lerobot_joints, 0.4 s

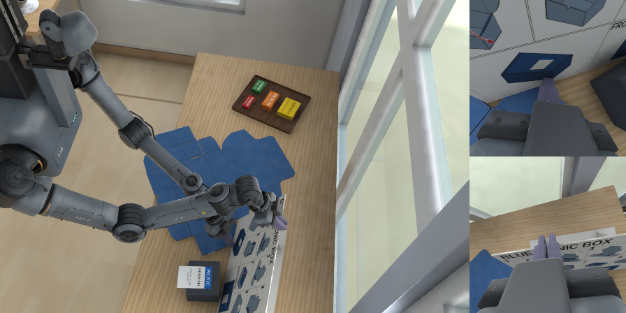R joints 51 -1 -16 62 -2 -78 24, 779 -148 1066, 59 -5 -81, -11 -99 -2, 7. L joints 32 -12 -35 51 -10 -48 15, 620 -117 809, 47 -32 -82, -55 -84 1, 0. Torso joints 474. Base. Camera 639 -784 2324, -2 57 -82, 99 10 4
{"right_j1.pos": 51.4, "right_j2.pos": -1.2, "right_j3.pos": -16.5, "right_j4.pos": 62.1, "right_j5.pos": -2.0, "right_j6.pos": -78.1, "right_j7.pos": 23.8, "right_grip.pos": 8, "left_j1.pos": 31.9, "left_j2.pos": -12.0, "left_j3.pos": -34.8, "left_j4.pos": 51.0, "left_j5.pos": -10.2, "left_j6.pos": -48.5, "left_j7.pos": 15.0, "left_grip.pos": 0, "t1.pos": 473.8, "forward.pos": 0.0, "left.pos": 0.0, "turn_left.pos": 0.0}

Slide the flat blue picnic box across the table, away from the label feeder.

{"right_j1.pos": 50.1, "right_j2.pos": -1.0, "right_j3.pos": -16.5, "right_j4.pos": 65.2, "right_j5.pos": -2.0, "right_j6.pos": -80.2, "right_j7.pos": 23.8, "right_grip.pos": 5, "left_j1.pos": 29.5, "left_j2.pos": -10.4, "left_j3.pos": -34.8, "left_j4.pos": 57.3, "left_j5.pos": -10.8, "left_j6.pos": -51.8, "left_j7.pos": 15.4, "left_grip.pos": 0, "t1.pos": 474.9, "forward.pos": 0.2, "left.pos": -0.1, "turn_left.pos": 0.0}
